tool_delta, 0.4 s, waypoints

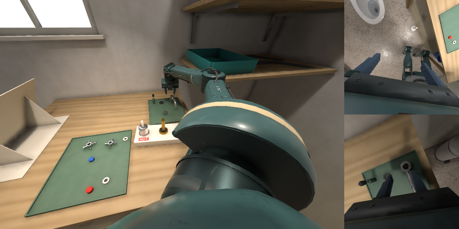R -14 388 764, -1 91 42, 100 0 2, 48. L -380 147 -194, 0 100 0, 49 0 87, 110. Base. Head -61 38. Camera 1309, 0 61 79, 100 0 0

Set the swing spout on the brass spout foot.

R523516527496506507500 L500500500
